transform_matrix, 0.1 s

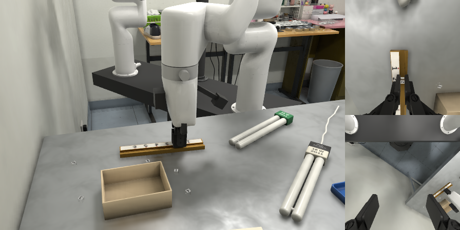R 320 23 1135, 0 0 -100, 0 100 0, 89. L 513 355 859, 0 0 -100, 66 75 0, 8. Camera 959 694 1207, -69 -56 -46, -63 78 0
right matrix: -1.000 0.000 0.000 0.320 0.000 1.000 0.000 0.023 0.000 0.000 -1.000 1.135; gripper: 0.089
left matrix: -0.753 0.658 -0.001 0.513 0.658 0.753 0.002 0.355 0.002 0.001 -1.000 0.859; gripper: 0.008

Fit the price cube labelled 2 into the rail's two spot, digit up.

left matrix: -0.753 0.658 0.000 0.513 0.658 0.753 0.002 0.355 0.002 0.001 -1.000 0.855; gripper: 0.000
